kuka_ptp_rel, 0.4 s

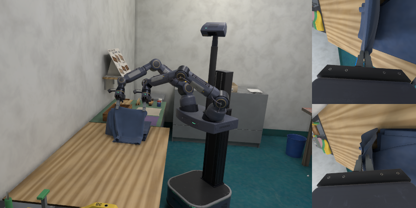R joints 11 47 -4 63 24 52 9, 675 -251 196, 38 48 -79, -48 -62 -62, 8. L joints -44 72 11 57 -59 87 31, 516 -125 194, 38 48 -79, -48 -62 -61, 3. Torso joints 554. Base. Camera 1373 1364 716, -52 -81 -26, -84 53 4

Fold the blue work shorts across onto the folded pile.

R: PTP_REL {A1 0.98, A2 -1.39, A3 0.34, A4 1.74, A5 0.09, A6 0.30, A7 -1.38}
R: GRIP(5.7)
L: PTP_REL {A1 -1.28, A2 0.12, A3 0.20, A4 -0.25, A5 0.81, A6 1.22, A7 1.00}
L: GRIP(5.2)
